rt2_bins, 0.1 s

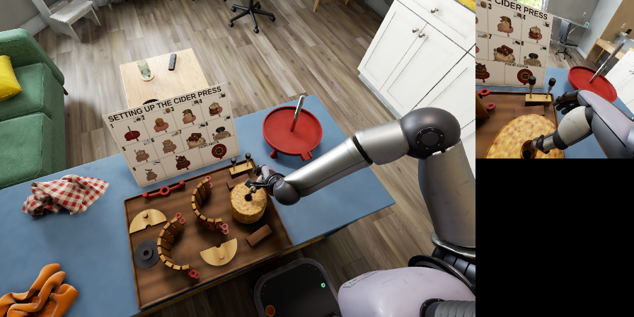R 473 100 144, 17 44 -88, 80 -59 -13, 63, tips 13 1 105, 18 77 105, 3 78 105, -10 79 102. Base. Camera 203 265 850, 46 -18 -87, -37 -93 0

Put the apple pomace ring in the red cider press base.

0 128 128 128 128 128 128 54 128 128 128 128 128 128 128 128 128 128 128 128 128 128 128
